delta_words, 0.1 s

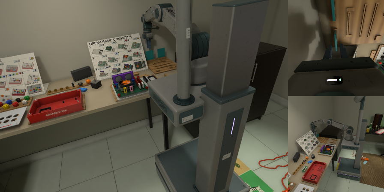R 0 403 1445, 0 100 0, 34 0 -94, 25. Base. Camera 544, -6 52 85, 99 11 0

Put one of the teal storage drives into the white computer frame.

R down 4 B500500500
